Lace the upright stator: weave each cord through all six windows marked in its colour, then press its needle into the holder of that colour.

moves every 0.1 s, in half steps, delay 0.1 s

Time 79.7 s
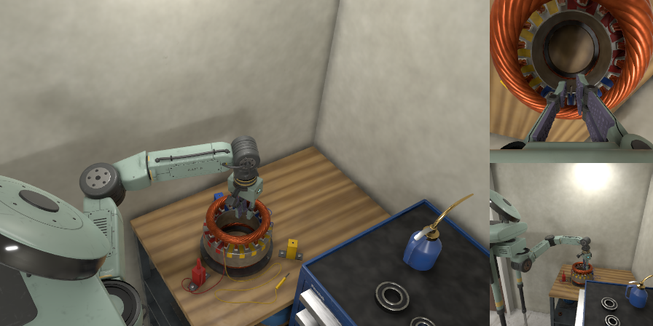C542 R516767489505599509415499553017e426718462

hold
hold
hold
R501510502
R503520503500500500483
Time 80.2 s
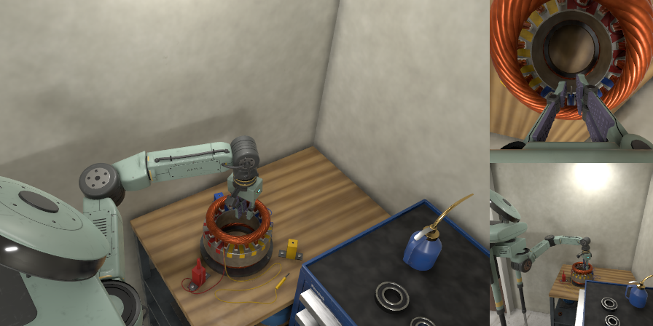C542 R516767489506599509415500553017e425718462

R503520503
hold
hold
R500500500
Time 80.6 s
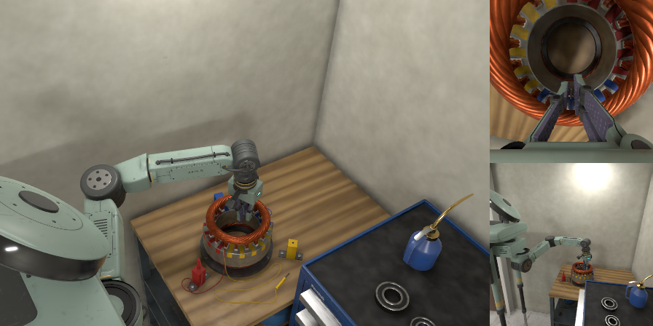C542 R516770490505599509415500553004e426720462

hold
R499500498500498500500
R489498483500496500500
R479496468500496500500
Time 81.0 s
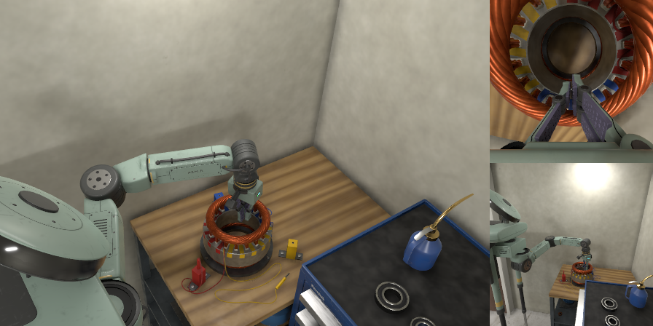C542 R516770490505599509415500552003e425720462

R473496458
R470498454500496500500e467490488
R477500462498490501500e476486489
R484500471498480501500
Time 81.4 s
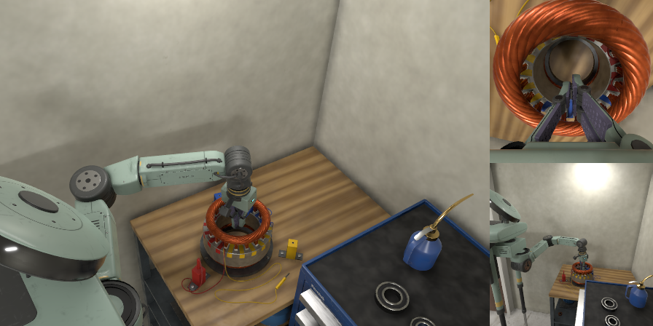C542 R511769482505599510413500550003e419719460

R494500479498472501500
R498500488500464500500
R503500497500464500500
R505500503500468500500
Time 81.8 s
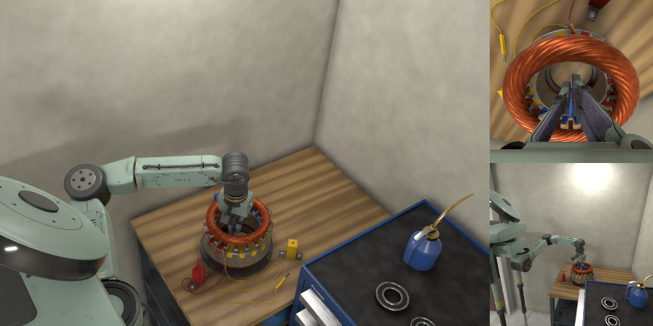C542 R509769477503599510405500533003e418717459

R505500503500480500500
hold
hold
hold
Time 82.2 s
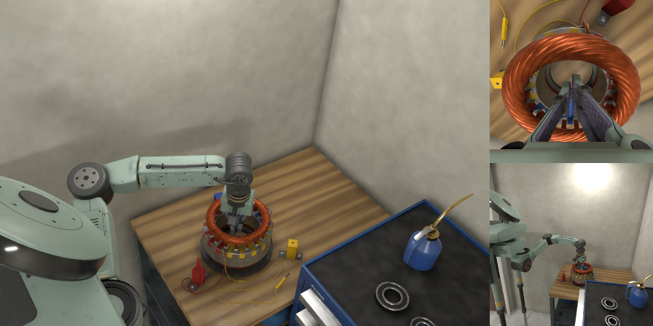C542 R510769478502599511402500518003e419716459

R508500535e510498502
R515500565
R515500568
R512502552
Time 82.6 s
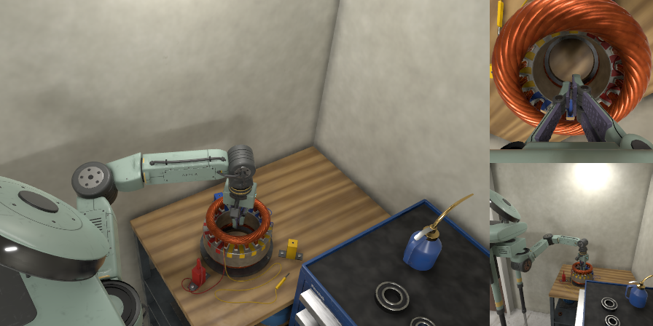C542 R512769488501600510402500518003e423716461

R506500529
R502500512502500499510
R500500503500500500507
hold
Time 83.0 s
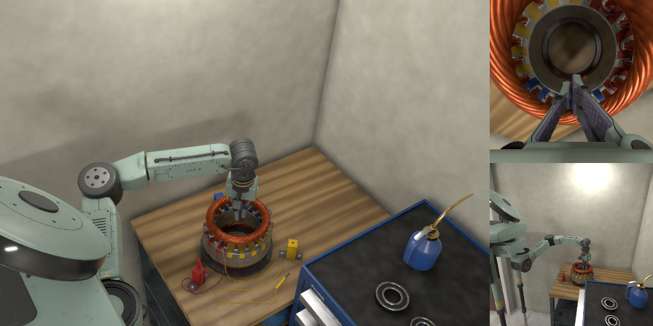C542 R512769492502599510402500518008e425717461

hold
R500496500500500500509
R500474497
R499448493500504500500e501472492
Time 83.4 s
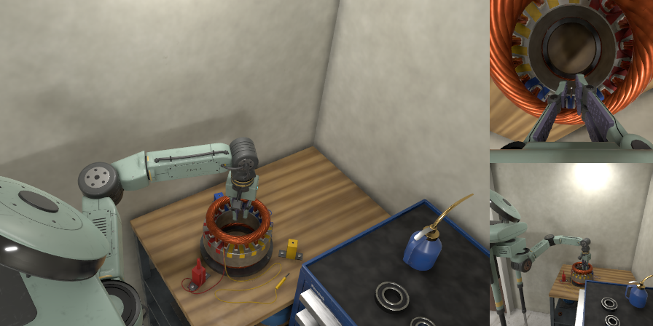C542 R513768491502600510402500518020e425716461

R498426494500522503500e505466491
R498422501498544504500e512470493
R502450512498570507500e517494502
R505482519496592508500e520514509
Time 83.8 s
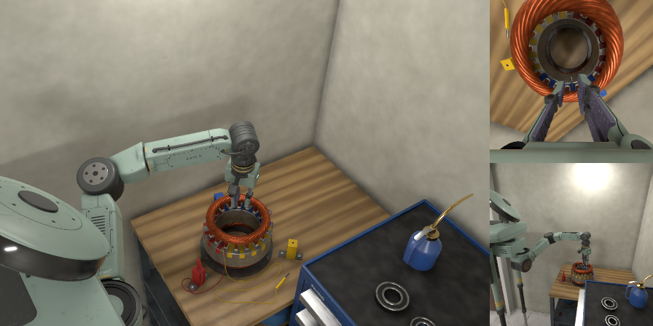C542 R512754492502600509411497546022e427711460

R507500525495604509500e523522512
R507504528496608508500e522522511
R506502526498608507500e523520509
R505500525497610505500e523520509
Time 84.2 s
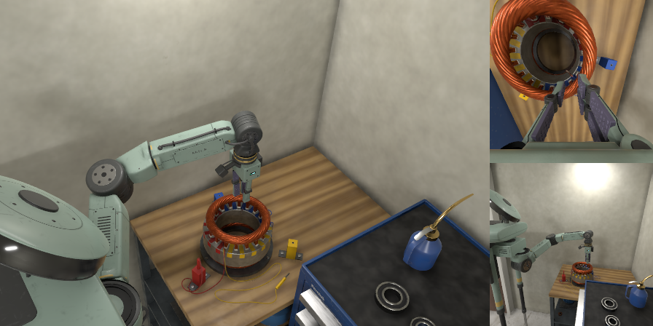C542 R513754496501600505458496591022e431715462

R506500523497608505500e524510507
R505500525495608504500e524488501
R506502526494608502500e524494501
R506498526496606501500e527504504
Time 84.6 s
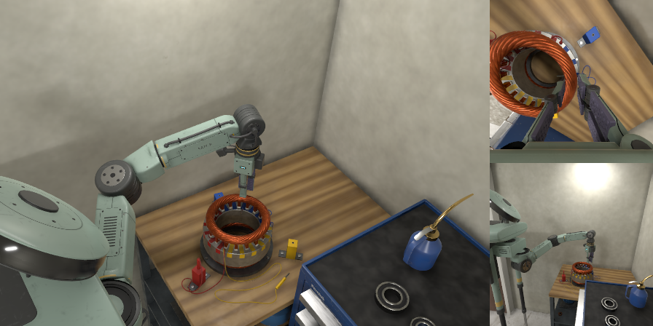C542 R515754501500600500534500594022e435716463

R506500526496608501500e527512504
R505500525494608499500e527498501
R506502523493606498500e523492497
R506504523495606497500e526498500
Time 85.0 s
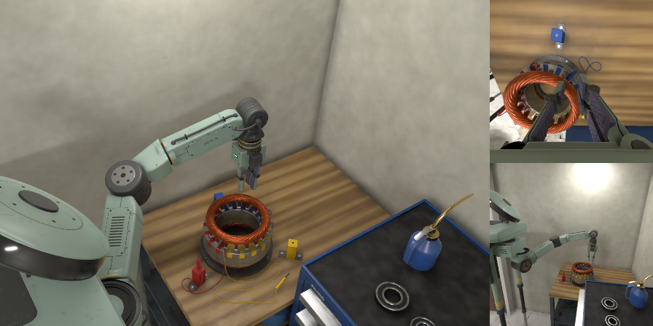C542 R516754507499600495594502535022e443716463

R505526519496596495500e518520506
R504548515496578495500e506530508
R501560507497546497500e494532508
R499556498499518498500
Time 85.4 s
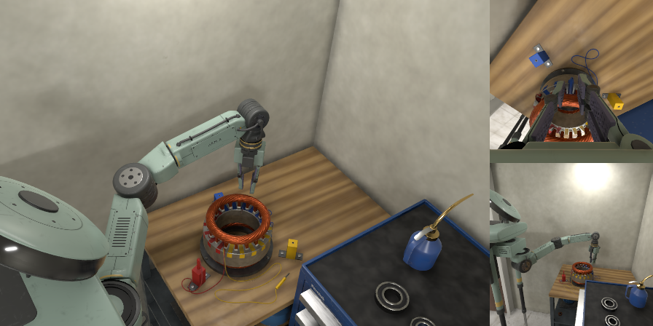C542 R517762510499600493598500480022e445721465

R499534496
R500512497
R500500500
hold
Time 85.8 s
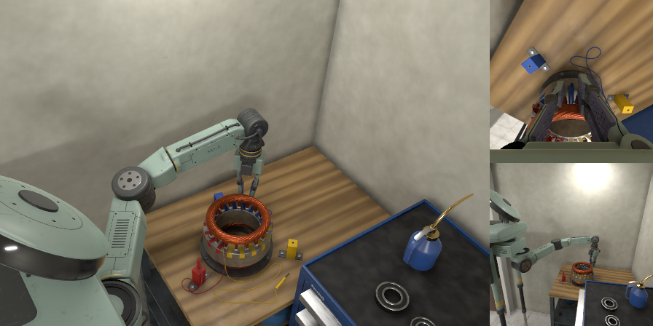C542 R516766510499600493598500479022e443724465

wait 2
R500510497
R499520496501502502478
R499518496
R500508497
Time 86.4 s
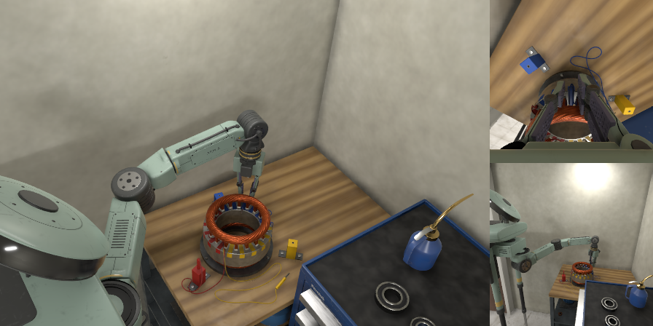C542 R516768510498600493598500479022e443725466

R500502500
hold
hold
R501500504
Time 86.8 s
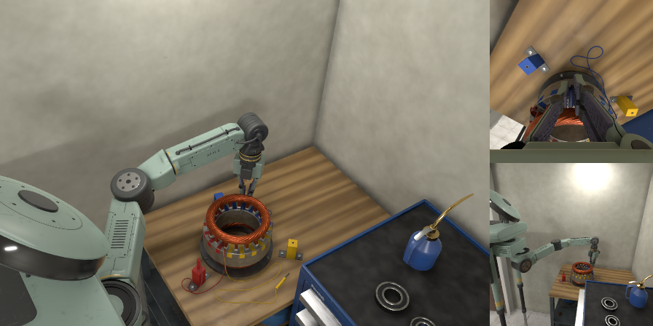C542 R516769509498600493598500478008e443725466

R504498517500494500500
R507496533500490500500
R511496545500492500500
R511498551
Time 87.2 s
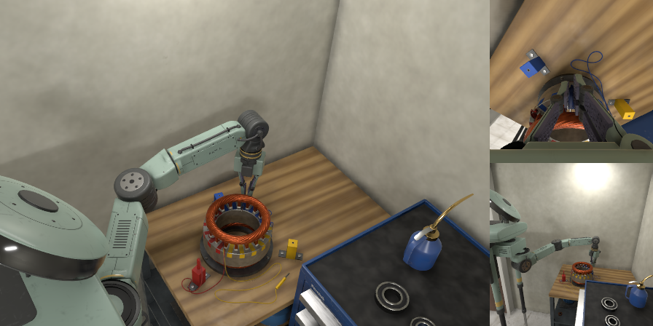C542 R517769513498600493598500482008e446725466

R496500542502490499500
R477500535502480499500
R459500523502470499500e470496501
R450500512500466500500e453494500
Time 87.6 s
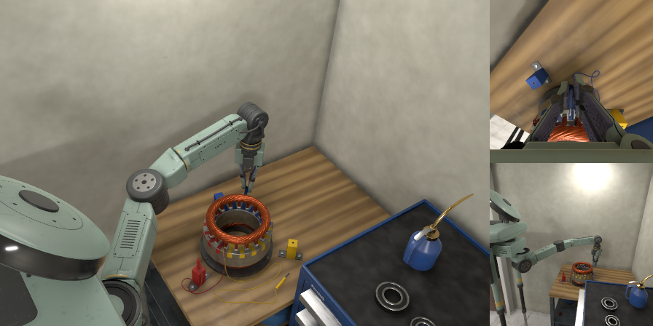C542 R515769522500600493600500492008e450725466

R446500500501464502500e440496500
R452498492500466500500e443500500
R471500493500480500500e463502499
R490500498e489500499
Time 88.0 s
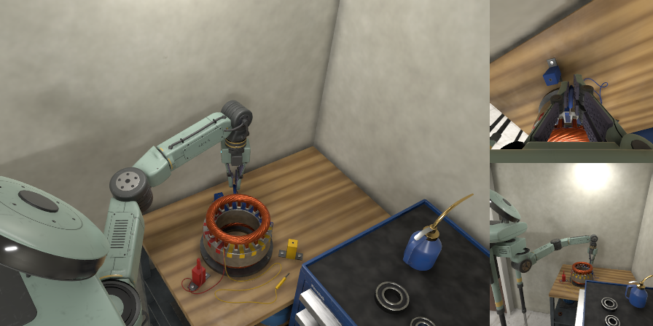C542 R505769522502600494599500517008e439725465

R500500500498500501500
hold
R500500500
R501500494
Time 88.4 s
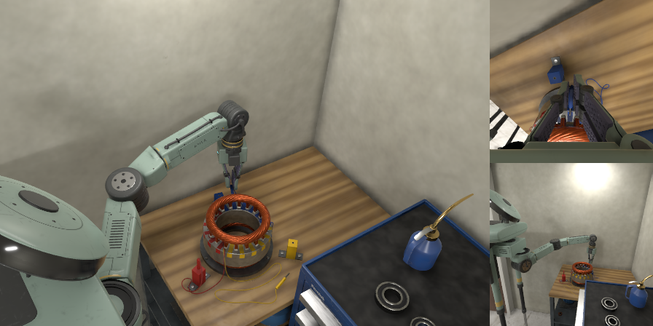C542 R504769522501600493598500518008e439725465

R505500468
R509500441
R509500438
R506500451e472496494
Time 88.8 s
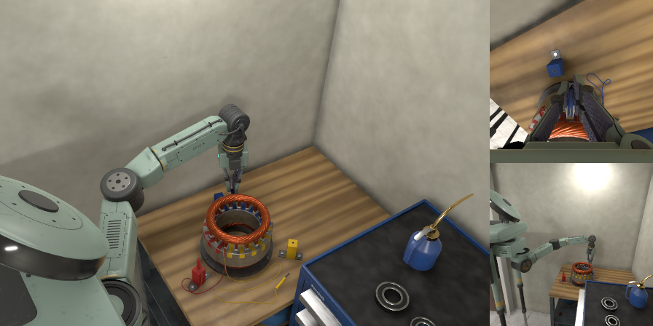C542 R506769514501600494598500518008e433726465

R503502472
R500502490497498500510
R502500499499500498506
hold
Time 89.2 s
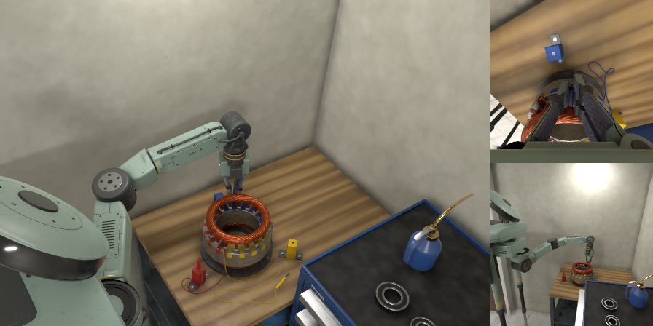C542 R506769509501600493598500518010e431725464

R500500500500500500500
R500496500
R501472504
R499444506
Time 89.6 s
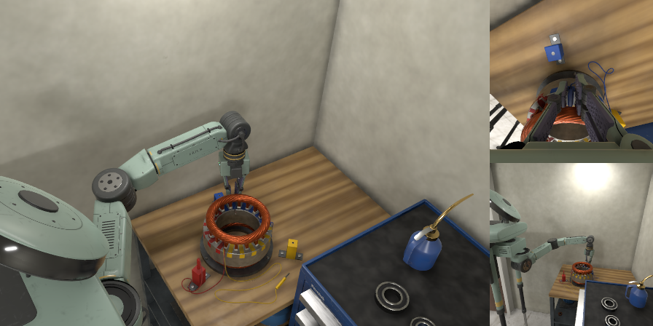C542 R506769509501600493598500518014e432725464

R499430498506502501500
R502438483510502502503e497460490
R507458455513502503500e479464487
R511480429514504501500e466474487
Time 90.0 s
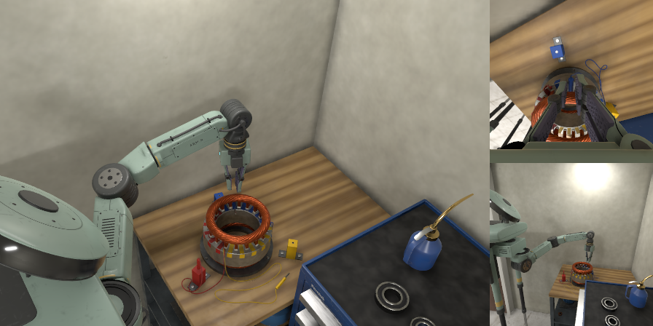C542 R506756509501600496599500517014e433719463

R511500413514504501500
R511518416513504503500
R507554448510502502500
R502580480507502502500e484532505
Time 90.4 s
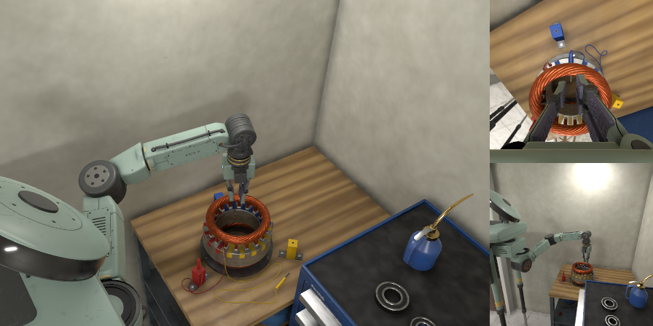C542 R509757491499600508599500514017e425717461

R500562500e490522503
R500526500500500500500
R500502500
hold
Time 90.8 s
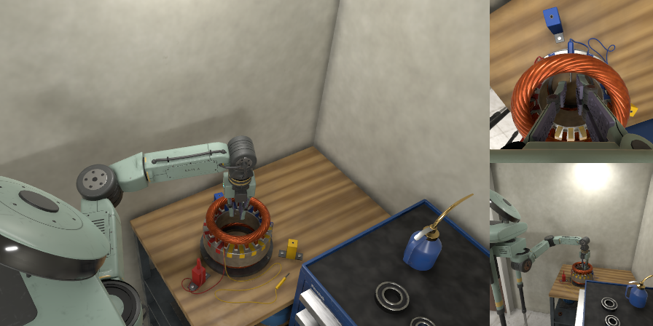C542 R509767490498599511599500514017e424719461

hold
hold
R500512503
R499522506500498500483
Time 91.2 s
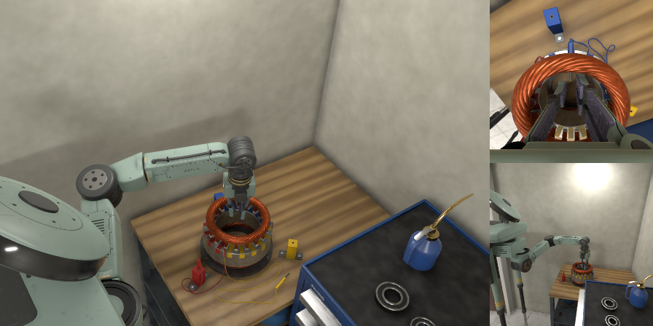C542 R509767490498599510599500514017e424720462

R498520504
hold
hold
R500500500
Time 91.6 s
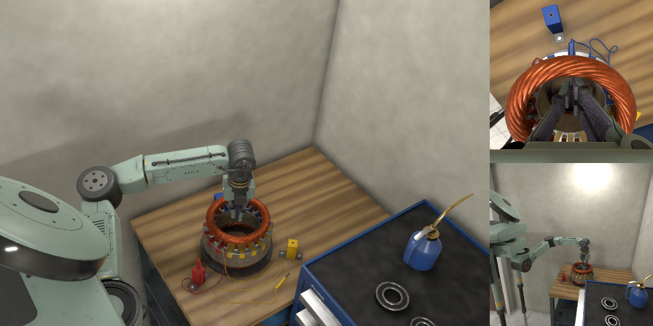C542 R509770491498599510599500515003e423721462

hold
R500500497500502500500
R503498482500504500500
R504496463500506500500
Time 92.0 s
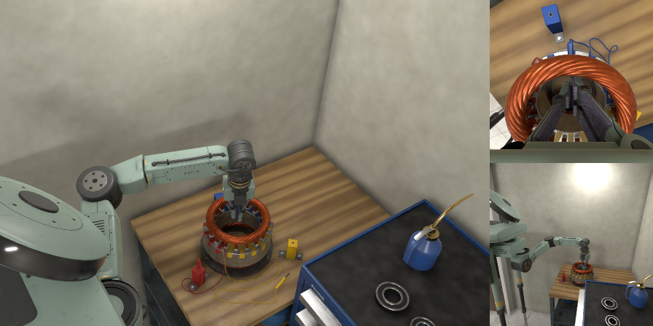C542 R509770490498599510599500513003e423721462

R506496451500506500500
R507498448500502500500e495490497
R507500458500490500500
R506500469499480498500
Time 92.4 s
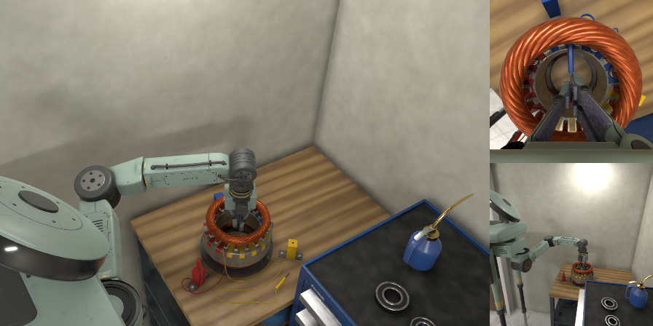C542 R511769480498599511599500514003e423719461

R508500481497472500500
R508500491498466501500
R504500499500464500500
R502500506500468500500e506486498
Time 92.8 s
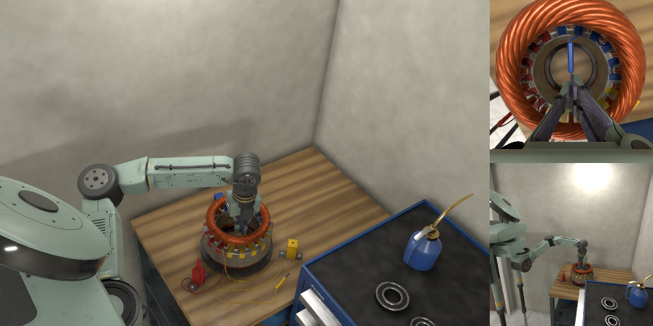C542 R512769477496599510594500533003e425719462

R499500506500480500500
R501498502
hold
R500500500
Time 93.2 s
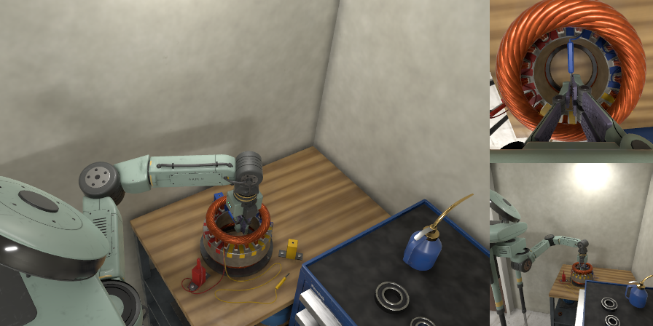C542 R512769478495599509590500544003e426717461

hold
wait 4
R483500532500498500500
R468502562
R465502565
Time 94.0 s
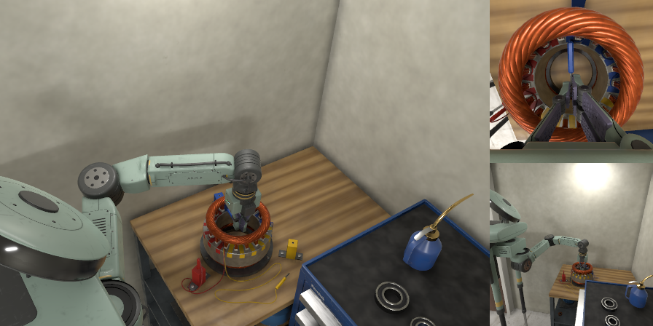C542 R509769484495599509589500545003e423718461

R476502546
R487500526e492494496
R495502509500500500510e499496498
R500500503500500500507
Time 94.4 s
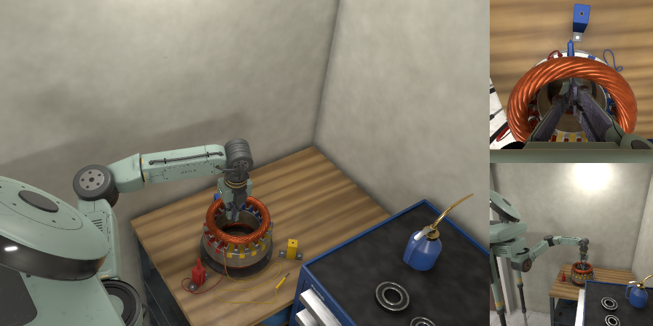C542 R505770490495599509589500545003e422719461

hold
R500500500
R499496498
R503470495
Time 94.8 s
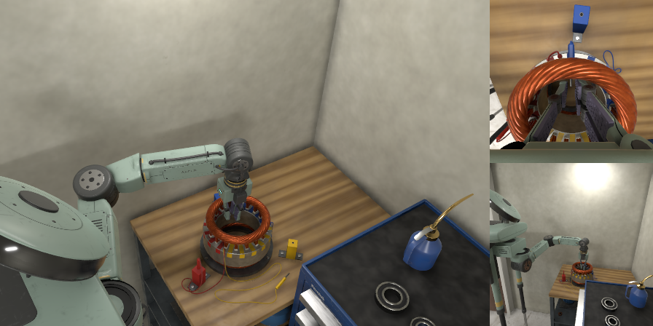C542 R505770490495599509589500545013e422719461

R506440492
R500430500492498496500e505472493
R490436516482498491509e499486496
R476458546473498486500e497510503
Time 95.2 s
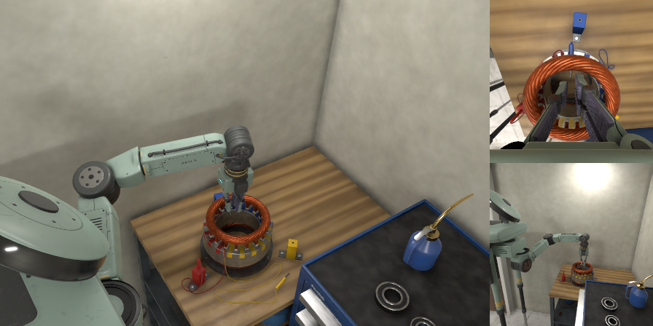C542 R505758490497600505589500546013e423715460

R466480569469498484500e501524507
R459502580466498484500e508516506
R461522576466498484500e514520507
R477556545473498486500e507542512
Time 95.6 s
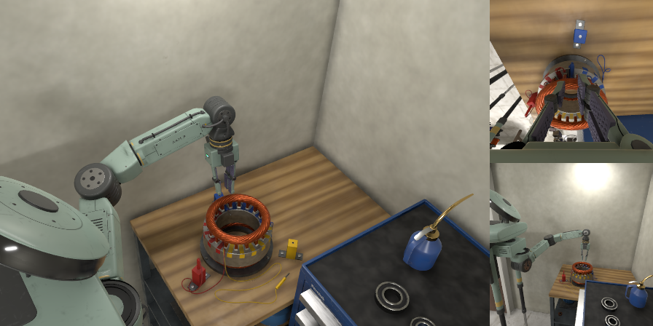C542 R497755506510597480588500547022e424719461

R491582518478500489500e500560513
R500562500489500493500e494544508
R502524499e493516501
hold
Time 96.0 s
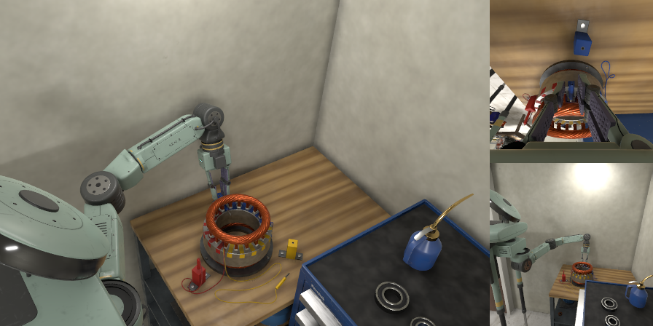C542 R496767508516594470588500547022e424727463

R499500498500500500500
R500502500
R502512499500502500500
R503522497500504500478
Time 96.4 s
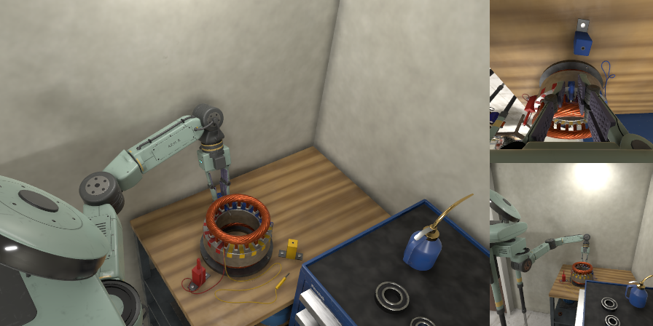C542 R496768508516594470588500547022e424728463

R503520497
R502510499
R500502500
hold
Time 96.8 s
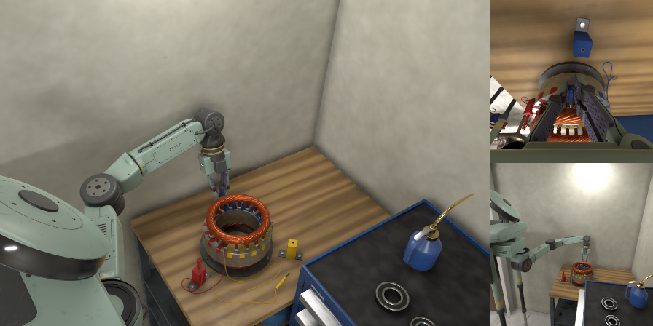C542 R497771507516594469589500545009e424729463

hold
R500498503503500503500
R491486515518494509500
R483472527533488515500e481452487
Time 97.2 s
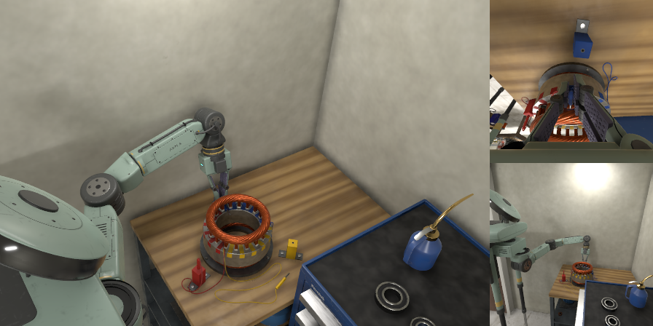C542 R496770508513596474588500547008e423728463

R478464533542490520500e480442482
R481462534543496521500e493442485
R484452531534500519500e501448486
R489430524524502511500e507450486
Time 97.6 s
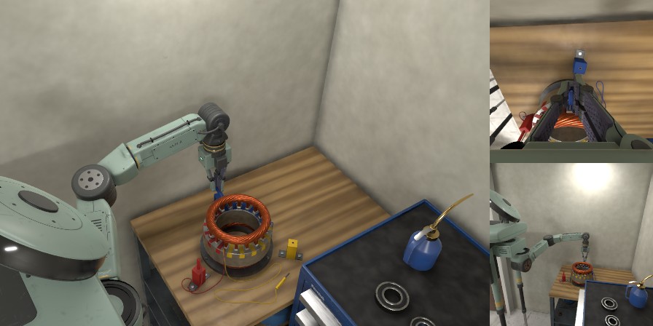C542 R492762515500600502586499551008e421716460

R501398514519512498500e502450483
R512376508521524488500e491452479
R518366506527534483500e481454474
R524360507535542479500e476458473
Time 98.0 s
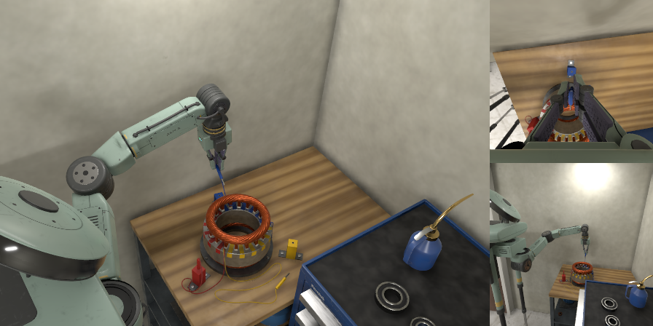C542 R494738518507598518592486536008e420706456

R526360507540546480500e477482485
R526360507543544483500e482494491
R528364508545542486500e493504498
R528362508548540486500e499498498
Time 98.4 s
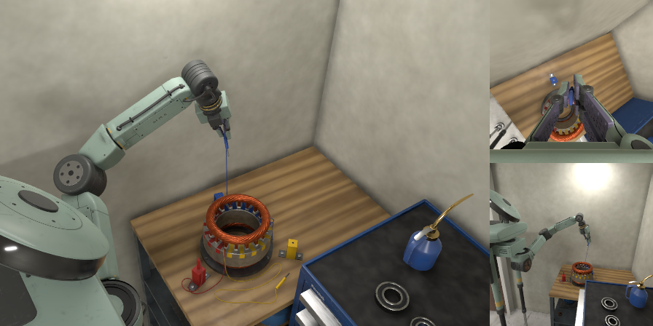C542 R499708519528587541595470499008e417703453

R528360508551540489500e504494499
R526362507552536491500e510496502
R526362507555532494500
R528364508557530494500
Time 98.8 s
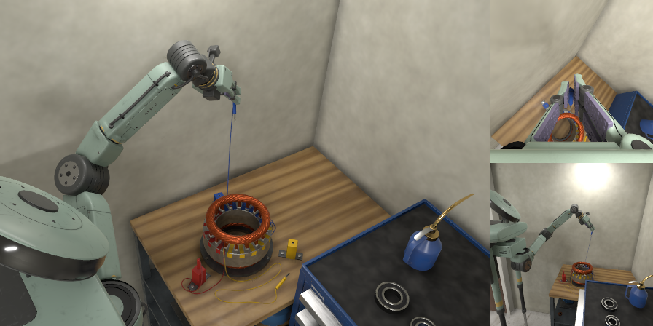C542 R504679521546566559588472463008e419701453

R529358507560528497500e523492502
R526368507558524499500
R521398506546516499500
R514430507533510499500
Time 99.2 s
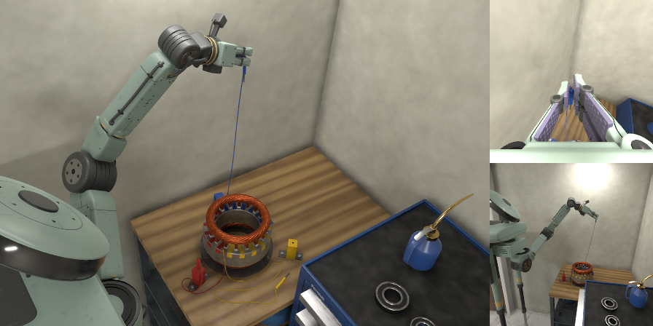C542 R510652522558540571580491440008e424698453

R508466504517506499500
R504490502507502499500
hold
hold
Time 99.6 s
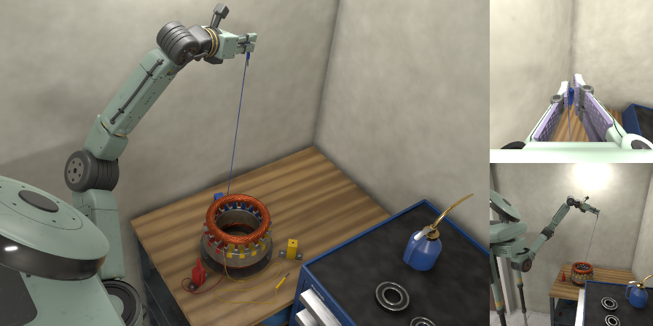C542 R511648522560534573578496438008e424698453

hold
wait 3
R503534500
R506570501
R509606505e456570518
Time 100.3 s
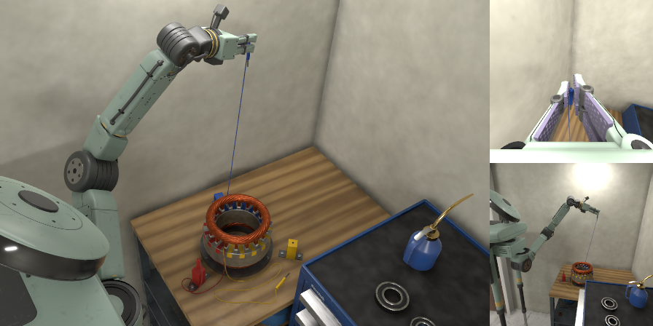C542 R511652522559534573578496438008e421703455

R511626504e451578516
R511634501e456584516
R513632500e463584512
R513634503
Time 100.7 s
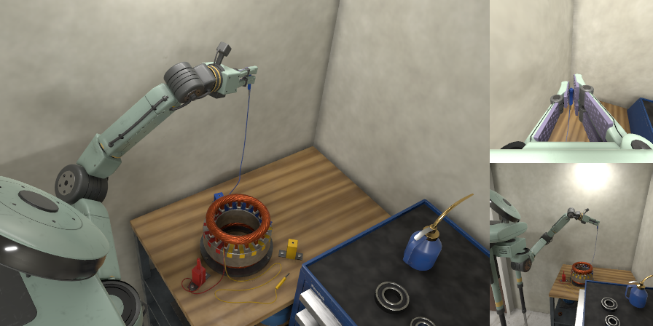C542 R513678523559534573578496438008e412720458

R513636503
R511632501
R513636500e480586498
R511638501
